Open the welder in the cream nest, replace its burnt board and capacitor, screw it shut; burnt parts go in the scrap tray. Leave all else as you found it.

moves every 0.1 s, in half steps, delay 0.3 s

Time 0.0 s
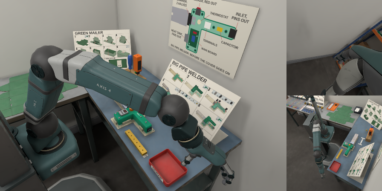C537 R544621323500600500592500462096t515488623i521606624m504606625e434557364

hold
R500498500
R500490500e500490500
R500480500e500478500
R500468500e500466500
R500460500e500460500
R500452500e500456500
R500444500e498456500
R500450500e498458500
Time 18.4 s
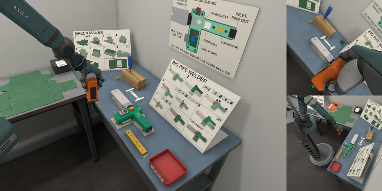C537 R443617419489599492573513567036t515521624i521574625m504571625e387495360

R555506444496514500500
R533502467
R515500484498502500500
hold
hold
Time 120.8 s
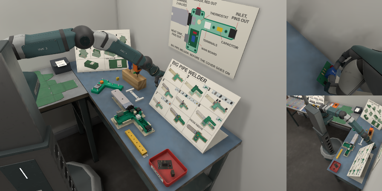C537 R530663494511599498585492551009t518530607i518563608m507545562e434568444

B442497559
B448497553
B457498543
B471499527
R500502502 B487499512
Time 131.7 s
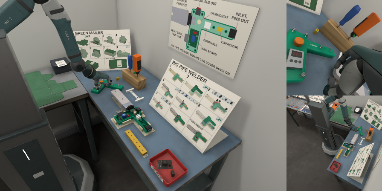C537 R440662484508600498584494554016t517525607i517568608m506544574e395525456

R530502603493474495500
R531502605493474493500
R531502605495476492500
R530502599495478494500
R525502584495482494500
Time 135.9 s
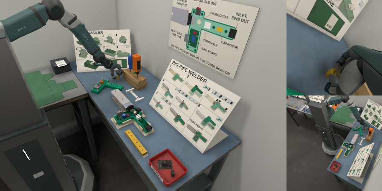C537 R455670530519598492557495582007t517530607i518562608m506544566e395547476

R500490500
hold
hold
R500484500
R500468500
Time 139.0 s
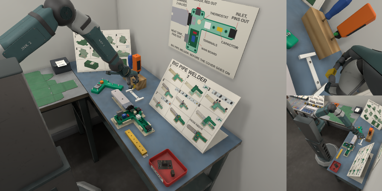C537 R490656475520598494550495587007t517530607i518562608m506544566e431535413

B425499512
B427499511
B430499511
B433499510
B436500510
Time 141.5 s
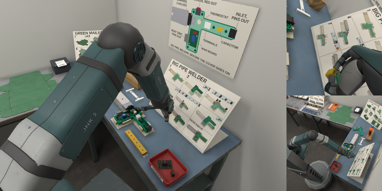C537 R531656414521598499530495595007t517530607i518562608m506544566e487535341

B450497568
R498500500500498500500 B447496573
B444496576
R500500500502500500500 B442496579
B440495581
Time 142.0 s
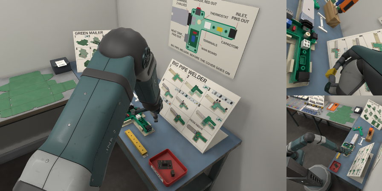C537 R515656414521598503507495600007t517530607i518562608m506544566e489535333

R500500500500500500500 B438495585
B438495585
B437495585
B437495586
B437495585
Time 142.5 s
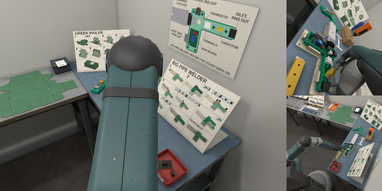C537 R496655407519598510477495597007t517530607i518562608m506544566e494535323

B439495584
B440495582
B443495578
B445495575
B448496570
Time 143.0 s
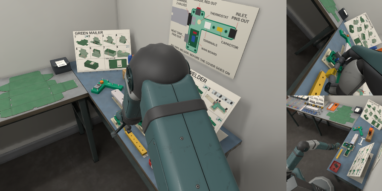C537 R478655395515598515448495585007t517530607i518562608m506544566e504535314

B451496564
B455496560
R500500500 B460497555
B464497547
R500502502 B468498541
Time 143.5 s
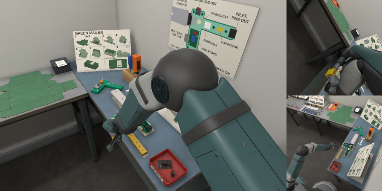C537 R467655379510598519426495567007t517530607i518562608m506544566e515535309

B474498533
B479498526
B484499519
R500498500 B490499511
R502498502 B496499505
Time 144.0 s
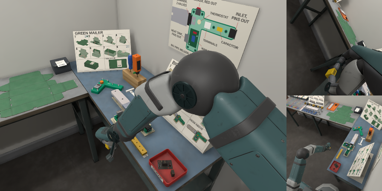C537 R463656371507598520417495555007t517530607i518562608m506544566e520535308

R500500500
hold
hold
hold
hold
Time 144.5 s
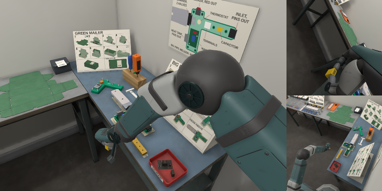C537 R463656370507598520415495553007t517530607i518562608m506544566e523535308

hold
hold
hold
R516502520500504500500 B500500500
R535504545500510500500
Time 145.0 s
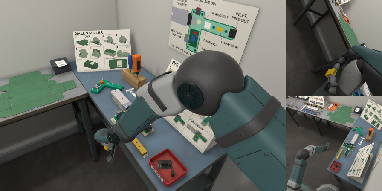C537 R463656369507598520415495553007t517530607i518562608m506544566e523535308

R551506563500514498500
R558504573500514498500
R562506578500516498500
R564506580500516498500t500501499i501496498
R564506580500516498500t500502499m500501499
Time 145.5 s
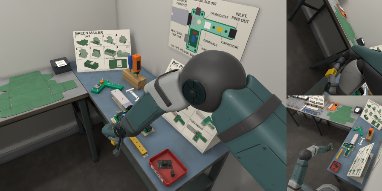C537 R470657379509598519419495559007t517530607i518562608m506544566e525537312

R564506580500516500500t500502498i501495498m500501498
R564506580502514500500t501503498
R564506580502514498500i501494498m500500498
R562506578500514498500t500504498
R560510572500512498500
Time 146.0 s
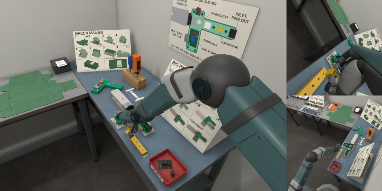C537 R486658400512598517429497570007t517530607i518561608m506545565e533542320

R546520554502508498500m500501499
R527526531502506500500
R511520513
Rt500502498i500496498
Rt500500499i500497499m500499501
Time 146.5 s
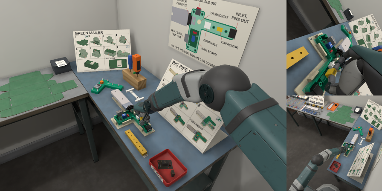C537 R500662417515598516436498577007t518531607i518561608m506545563e540551328

Rm500499502
R500502500m500499503
R502512502496500498500
R504520502494502499500
R502520502494502499500
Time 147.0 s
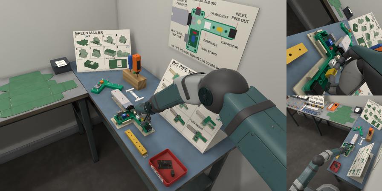C537 R501664418515598516436497577008t518530607i518561608m506545564e541554329

R500514500
R500512500
R500510500
R500510500m500500501
Rt500502499
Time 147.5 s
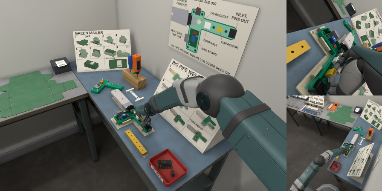C537 R501668418516598512437501578008t518530607i518561608m506544566e541558330

R502506498i501496498m500500499
Rt500503499i501495498m500500498
Rt500503498m500500497
Rt501504498i501494497m500501498
hold
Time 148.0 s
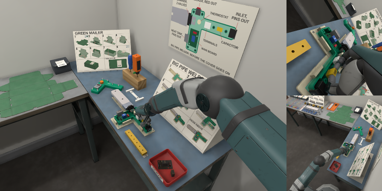C537 R501668418516598512437501578007t517530606i518561608m506544566e541559330

R500502500m500501499
R500500500i501494498
R500498500
R498496500
R498498502t500503498i501495498
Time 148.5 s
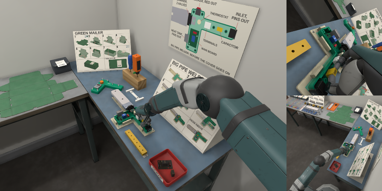C537 R501668418516598512437501578008t518531607i518562607m506545563e541559330

R498498502t499501499i500497499
Rt499500499m500499502
hold
Rm500499503
hold
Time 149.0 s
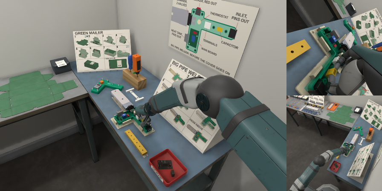C537 R501668419516598512437501578008t517530607i518561608m506545563e541559330

hold
R500500502500504502500
R500500502498508504500
R500500502498506504500
hold
hold
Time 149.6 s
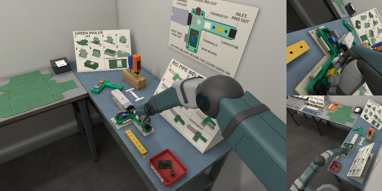C537 R501668419515598512438500579008t517530607i518561607m506544566e541559330

hold
R500500498
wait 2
R500502500
hold
R500504500
R500504500
R500504498
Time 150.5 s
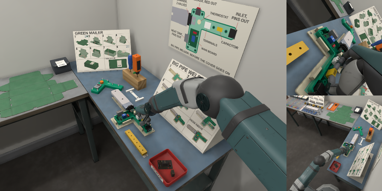C537 R501668419514598511440500580008t517530607i518561607m506544566e541559330

R500506498t501502498
Rt501503498
R500506500m500500499
Rt501503498i501496499m500500498
Rt501504498
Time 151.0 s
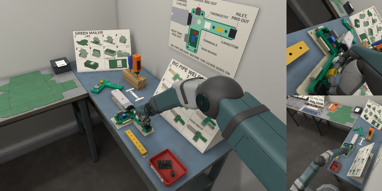C537 R501668419514598511440499580008t517530607i518561607m506544566e541559330

Ri501495498m500501498
hold
R500504500
R500500500
hold
hold
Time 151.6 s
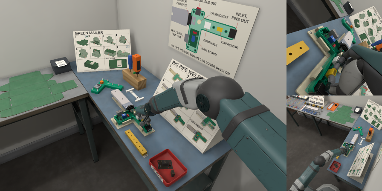C537 R501668419514598511440499580008t518530607i518561608m506545563e541559330

Rt500502498i500497499
Rt499500500i500499500
Rt500498500i500502500
Rt500496501i500504500
hold
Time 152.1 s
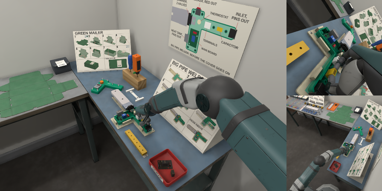C537 R501668419514598511440500580008t518530607i518561608m506545563e541559330

Rt500498500
Rt500498499
hold
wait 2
R500476498
R499450494i499500500
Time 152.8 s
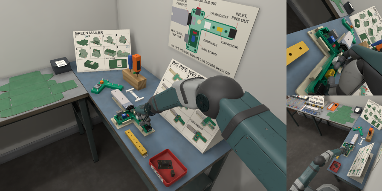C537 R501668419514598511440500580013t517527606i518565608m506545563e541559330

R494438479500500502500t500501501i499501500m500499503
R487448455498498502500t500501500i500501500m500499506
R479464430496498502500t500502500
R475478412494496503500m500500506
R472484402494496505500m500500505
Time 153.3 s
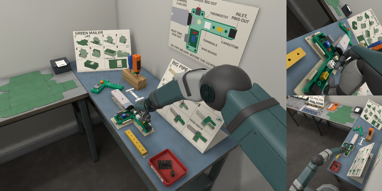C537 R500659416513598511440499580014t517526607i517566608m506545565e541551328

R470486401494496505500
R472488400494496505500m500500503
R470488403494494505500
R470486401494494505500
R470486401494494505500
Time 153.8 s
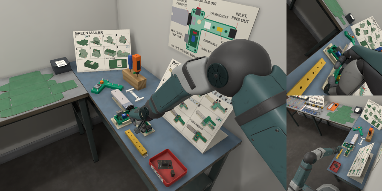C537 R493653392510599508437500578012t517528607i518566608m506544573e538535319

R470488401494492505500
R470488401494492505500
R468486401494492505500
R468486401494490505500
R470488401494490503500
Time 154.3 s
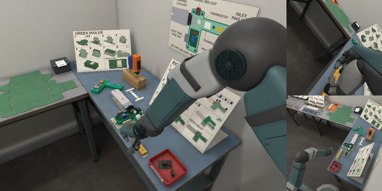C537 R486650366505600505433500574012t517528607i518566608m506544574e534524308

R470488404494490505500
R474490420496492502500
R480492440496494502500
R488496465
hold
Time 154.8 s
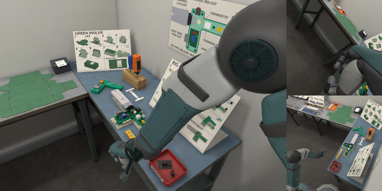C537 R479646341501600501427500568012t517528607i518566608m506544574e531516297

R498500496
hold
hold
hold
Rt500499501i499501502
Rt501493509i499509511m500499510
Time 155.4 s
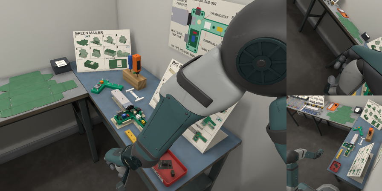C537 R477646335500600500425500567012t517528607i518566608m506544574e530514293

Rt500480517i497523517m499514535
Rt500468516i501533513m498537547
Rt499471508i502527505m498558538
Rt498479500i504512500m499551517
Rt498490498i504505499m500529503
Rm500511499
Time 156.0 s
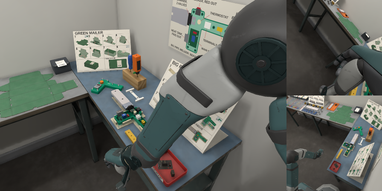C537 R477646335500600500425500567063t518503625i516596625m504565617e530514293

hold
B501500499
B504500495
B509500490
B514500485
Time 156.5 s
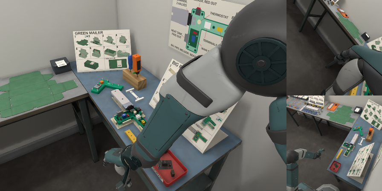C537 R477646335500600500425500567096t516488623i521605624m504606626e530514293

R498500498 B519500481
B523500476
R500500500 B528499470
B532499465
B537499461
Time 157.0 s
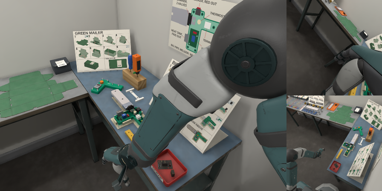C537 R475646337500600500429500570096t516488623i521605624m504606626e527514292

B541498457
R500500500 B546498451
B549498449
B553497445
B556497440
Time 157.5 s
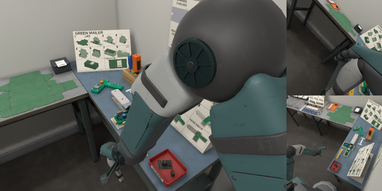C537 R471646342500600500441500581096t516488623i521605624m504606626e514514290

R500500502 B560497438
B562496435
B565496430
B568495428
B570495427
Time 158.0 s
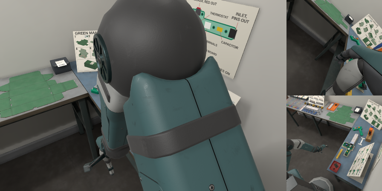C537 R465646350500600500457500591096t516488623i521605624m504606626e499514290

B572495424
B574495423
B575494421
R502500500 B576494419
B577494420
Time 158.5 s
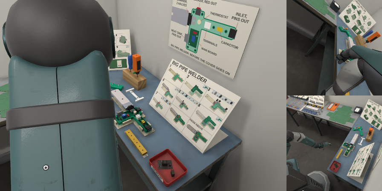C537 R461646364500600500486500599096t516488623i521605624m504606626e474514297

B578494419
R500502502 B577494419
B577494419
B577494420
B576494420
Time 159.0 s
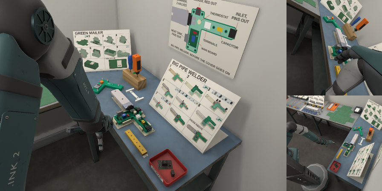C537 R460646376500600500514500599096t516488623i521605624m504606626e457514307

B575494421
B574494422
B573494424
B570494427
B569494429
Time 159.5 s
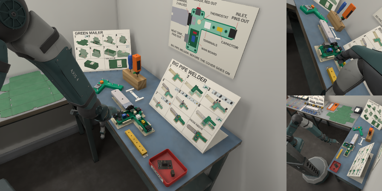C537 R465646391500600500545500589096t516488623i521605624m504606626e437514329

B566495432
B563495437
R500500500 B560496439
B558496443
B554496447
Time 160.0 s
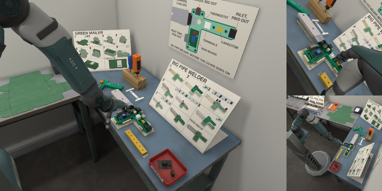C537 R471646401500600500565500576096t516488623i521605624m504606626e430514345

B550497451
B546497456
B542498460
B538498465
R500500500 B534499470
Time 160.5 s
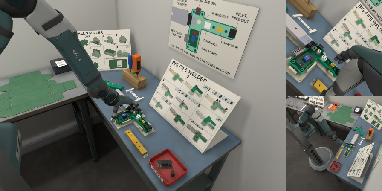C537 R478646408500600500580500560096t516488623i521605624m504606626e426514363

B529499475
B524499479
R500498498 B520499483
B516500488
B511500492
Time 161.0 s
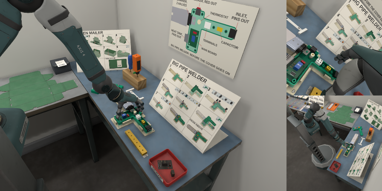C537 R483646412500600500587500549096t516488623i521605624m504606626e426514375

R500500500 B506500495
hold
hold
hold
R500500500500500500500 B500500500
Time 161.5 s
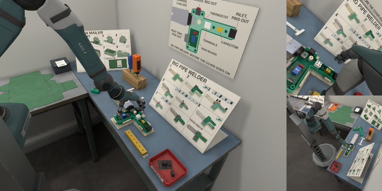C537 R484646415500600500589500546096t516488623i521605624m504606626e426514380

hold
hold
hold
hold
hold
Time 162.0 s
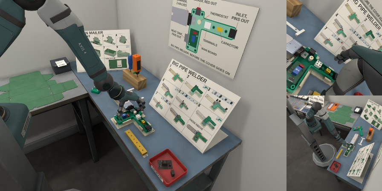C537 R484646415500600500589500546096t516488623i521605624m504606626e426514380

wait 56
R498500504t500502501i500499501m500499500
R487504527500492500500t500516501i500484501m500488499
R475508555500484500500i500485501m500488500
R466512580500480498500t500512501i500489500m500489500
R461514594500476498500t500505500
R456516599500474500500i500497500m500495500
R454514603500474500500t500500498m500495500
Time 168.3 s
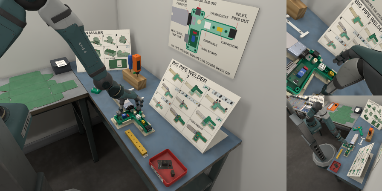C537 R482647420500600499586500550081t515498624i521592626m504597625e425515383

R454514601500476500500t500501499m500495500
R454514603500476498500t500502500i500498500m500499500
R454514603500476498500t500510500i500493500m500497500
R452514603500478500500t500504500i500498500m500498500
R454514601500478500500t500499500i500502500m500499500
